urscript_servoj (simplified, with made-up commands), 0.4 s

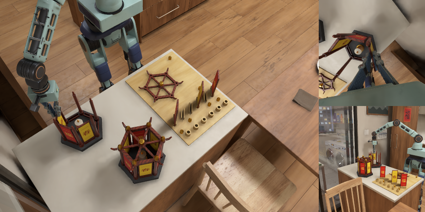R joints 58 51 -1 72 1 58 -26, 354 -523 195, 0 0 -100, -54 -84 0, 10. Torso joints 437. Base. Camera 1043 -599 1190, -37 37 -85, 66 75 4
servoj([1.0058, 0.8834, -0.0190, 1.2518, 0.0193, 1.0037, -0.4552])
rq_move(237)
set_torso([0.437])
set_base([0.000, 0.000, 0.0000])

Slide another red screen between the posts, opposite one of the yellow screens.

servoj([1.0019, 0.8435, -0.0207, 1.2415, 0.0197, 1.0545, -0.4525])
